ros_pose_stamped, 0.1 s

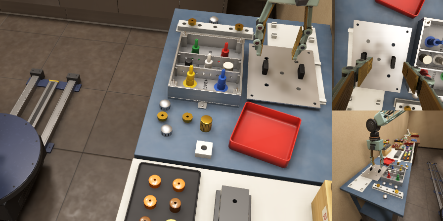R 1088 87 103, 1 0 -100, -100 0 -1, 85. Camera 916 -806 782, -10 66 -74, 99 17 1
pose: {position: {x: 1.0885, y: 0.0867, z: 0.1026}, orientation: {x: -0.706, y: 0.708, z: -0.004, w: 0.005}}
gripper: {position: 0.0852}

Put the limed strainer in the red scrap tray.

pose: {position: {x: 1.0519, y: 0.0804, z: 0.1145}, orientation: {x: -0.706, y: 0.708, z: 0.000, w: 0.000}}
gripper: {position: 0.0525}
